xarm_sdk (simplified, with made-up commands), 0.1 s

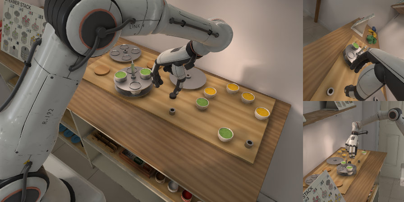R 631 -48 961, 0 1 -100, 5 100 1, 60, tips 21 26 177, 34 108 178, 9 107 178, -14 57 94, -31 55 84. Base. Camera 55 -348 1514, 60 39 -70, 55 -83 1
arm.set_servo_cartesian([631.4, -48.1, 961.0, 179.6, 0.2, 177.2])
arm.set_gripper_position(375)
arm.move_thumb(21.3, 25.9, 176.8)
arm.move_index(34.0, 107.6, 178.3)
arm.move_middle(9.2, 107.1, 178.1)
arm.move_ring(-14.1, 57.1, 93.9)
arm.move_little(-30.6, 55.4, 84.2)
base.move(0.0, 0.0, 0.0)

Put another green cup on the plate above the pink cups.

arm.set_servo_cartesian([653.8, -95.1, 952.5, 180.2, 0.5, 176.6])
arm.set_gripper_position(379)
arm.move_ring(-14.1, 57.2, 93.7)
arm.move_little(-30.3, 55.8, 84.1)
base.move(0.0, 0.1, 0.0)
